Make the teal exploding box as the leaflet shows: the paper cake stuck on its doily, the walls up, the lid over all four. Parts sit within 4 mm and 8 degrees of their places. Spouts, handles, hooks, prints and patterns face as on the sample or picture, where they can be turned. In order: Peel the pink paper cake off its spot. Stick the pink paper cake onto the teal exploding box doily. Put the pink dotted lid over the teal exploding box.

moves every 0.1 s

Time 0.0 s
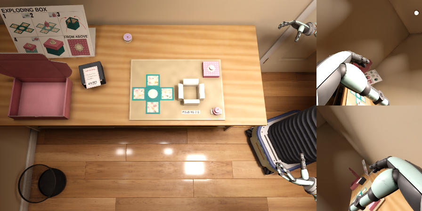C574 R665771416427491432433494574081t513490603i518589604m503590605e775751402 L627737261467484593593511535080t513510603i518411604m503411605e732742207

R501498500 L501499500
B502502498
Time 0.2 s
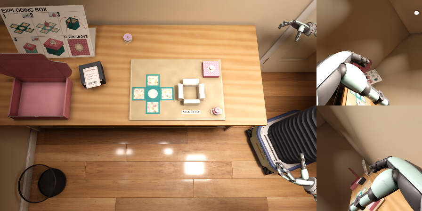C574 R665771416427491433433494574081t513490603i518589604m503590605e775751402 L628737262467484593593511535080t513510603i518411604m503411605e732742207

B507508491
B513515482
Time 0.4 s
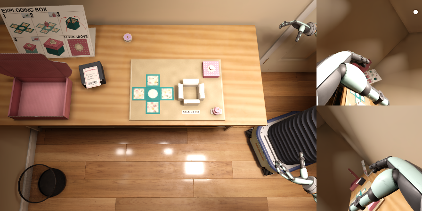C574 R667771416425491434434494575081t513490603i518589604m503590605e775751400 L626736263469485594594511533080t513510603i518411604m503411605e730743206

L498500494 B520522474
B526528466
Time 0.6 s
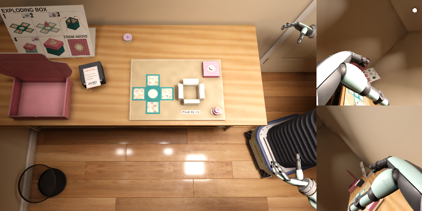C574 R669771413423491437438494578081t513490603i518589604m503590605e776751393 L621736261473485595595511529080t513510603i518411604m503411605e724742201

B532534459
R497499497 B537539453
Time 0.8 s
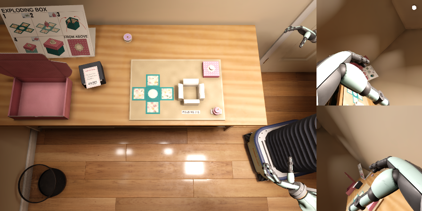C574 R671771408419491443443494582081t513490603i518589604m503590605e777751383 L613736259480484597597511522080t513510603i518411604m503411605e713742194

B541542449
B544545445
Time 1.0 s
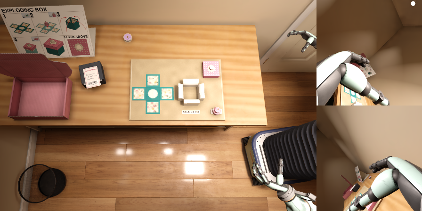C574 R674771402414491450450494586081t513490603i518589604m503590605e777751369 L604736259488484598598511514080t513510603i518411604m503411605e698742186

B545547443
B546547442
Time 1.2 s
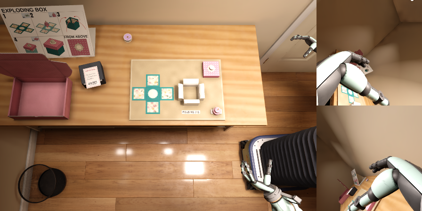C574 R676771396410491458458494591081t513490603i518589604m503590605e776751353 L594736259497484599599511505080t513510603i518411604m503411605e681742178

B546547442
B544546444
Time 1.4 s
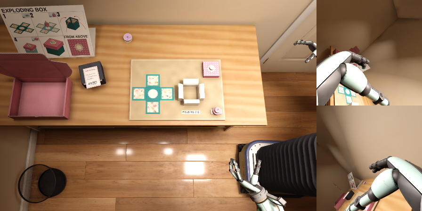C574 R678771389406491466466494594081t513490603i518589604m503590605e774751338 L583736261505484599599511496080t513510603i518411604m503411605e663742172

B541543448
B538539452
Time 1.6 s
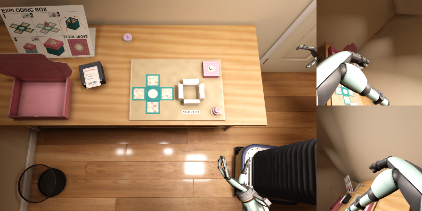C574 R678771384405491472472494596081t513490603i518589604m503590605e770751324 L576737262511484598599511490080t513510603i518411604m503411605e647742168

B534535458
B528529464
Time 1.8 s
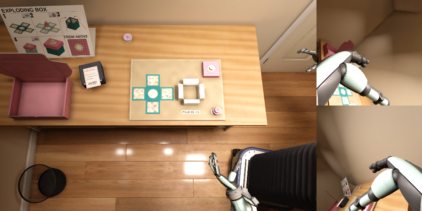C574 R678771378402492479480494598081t513490603i518589604m503590605e767751313 L566737264519484597598511482080t513510603i518411604m503411605e632742165

B521523472
B515517480
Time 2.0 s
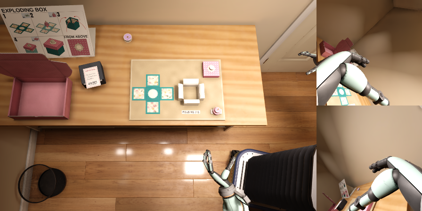C574 R678771375402492483484494598081t513490603i518589604m503590605e764751305 L562737266523484596597511478080t513510603i518411604m503411605e623742164

B509510489
B504504496
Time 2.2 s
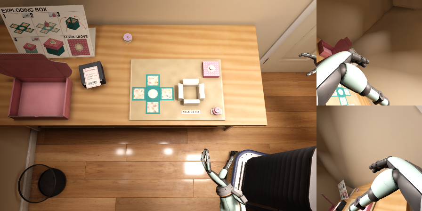C574 R679771374402492485485494599081t513490603i518589604m503590605e762751302 L561737267524484596597511477080t513510603i518411604m503411605e619742164

B504503497
B508506494
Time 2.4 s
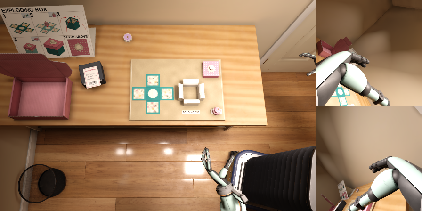C574 R680771374401491485486494599081t513490603i518589604m503590605e762751301 L561736268525485596597511476080t513510603i518411604m503411605e617742164

B514511489
B519515485
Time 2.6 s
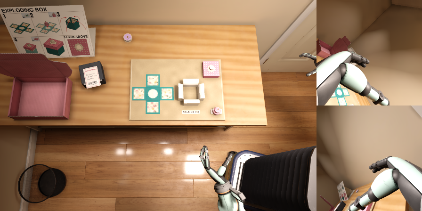C574 R679771373401491487488494599081t513490603i518589604m503590605e759751299 L559736269527485595596512475080t513510603i518411604m503411605e613742164

B524519482
B529523478
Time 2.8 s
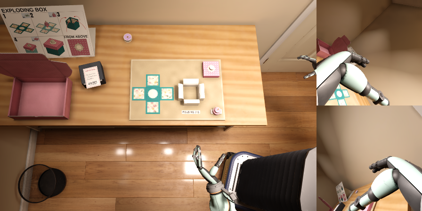C574 R675771370401491490491494599081t513490603i518589604m503590605e755751294 L552736269530484594595511472080t513510603i518411604m503411605e605742163

B534526474
B538529471
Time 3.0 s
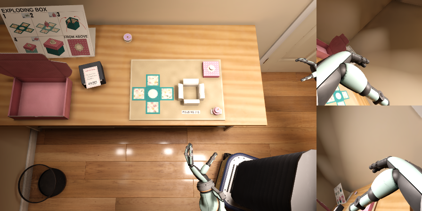C574 R671771367401491494495494600081t513490603i518589604m503590605e749751288 L544736271534484593594511468080t513510603i518411604m503411605e593742163

B542531469
B545534466
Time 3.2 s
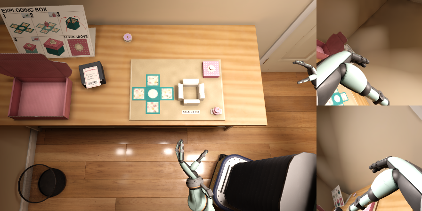C574 R667771363400491499500494600081t513490603i518589604m503590605e740751281 L535736275538484591592511463080t513510603i518411604m503411605e579742164

B548536464
B551538462
